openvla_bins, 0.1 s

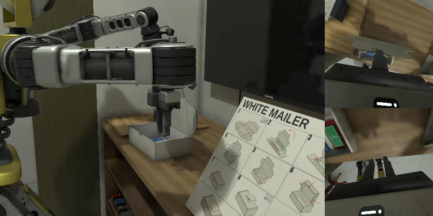R 3 65 951, -1 97 23, 47 20 -86, 26. L 4 -118 1166, 27 89 35, 47 19 -86, 0. Base. Camera 414, 1 -97 -22

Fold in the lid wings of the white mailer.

128 128 128 128 128 128 61 123 135 127 129 129 125 0 128 128 128
